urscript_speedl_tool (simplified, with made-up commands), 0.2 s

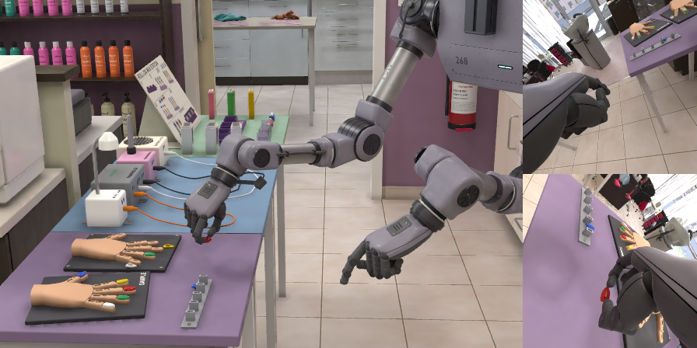R -149 690 1698, -18 98 13, -59 0 -81, 11, tips 15 27 109, 22 61 109, 5 45 64, -12 43 57, -28 39 52. L 197 614 1292, -11 99 7, 98 9 19, 0, tips 27 -83 88, 26 -110 121, 5 -41 64, -11 -37 59, -27 -37 55. Base. Camera 739, -1 30 95, 100 2 0

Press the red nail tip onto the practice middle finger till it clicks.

right: speedl(in_tool([0.014, -0.001, -0.009, -0.33, -0.42, -0.87]), a=5)
right: rq_move(255)
right: set_thumb([0.000, 0.000, 0.000])
right: set_index([0.000, 0.000, 0.000])
right: set_middle([0.000, 0.000, 0.000])
right: set_ring([0.000, 0.000, 0.000])
right: set_little([0.000, 0.000, 0.000])
left: speedl(in_tool([0.000, 0.000, 0.000, 0.00, 0.00, 0.00]), a=5)
left: rq_move(255)
left: set_thumb([0.000, 0.000, 0.000])
left: set_index([0.000, 0.000, 0.000])
left: set_middle([0.000, 0.000, 0.000])
left: set_ring([0.000, 0.000, 0.000])
left: set_little([0.000, 0.000, 0.000])
set_base([0.000, 0.000, 0.00])
